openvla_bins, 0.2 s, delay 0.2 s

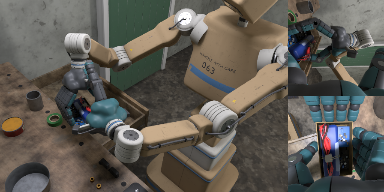R -240 67 974, -2 96 29, -84 14 -52, 86, tips 0 -59 180, 43 53 184, 14 53 184, -14 53 184, -43 53 184. L -190 0 863, -56 -51 65, 12 -83 -54, 156, tips 0 118 167, 43 -132 158, 14 -132 158, -14 -132 158, -43 -132 158. Camera 961, 7 -75 -65

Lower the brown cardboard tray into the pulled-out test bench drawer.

137 119 154 127 132 132 116 128 128 128 128 128 128 128 128 128 128 128 128 128 128 128 136 120 152 132 132 130 255 128 129 128 128 128 128 128 128 128 128 128 128 128 128 128
